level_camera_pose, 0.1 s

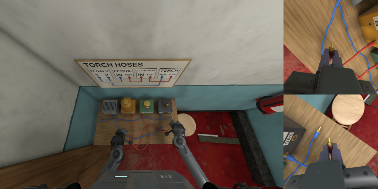R 286 878 56, 21 96 20, 70 0 -71, 13. L -160 870 1, -4 96 28, 66 -18 73, 13. Base. Head 0 69. Camera 1757, 0 93 36, 100 0 0
R572719264521596520570500429013 L460718250496596528566482573013 B500500500 E500500

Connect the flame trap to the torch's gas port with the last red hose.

R570718267518596523580500440000 L471718253503595530575478562000
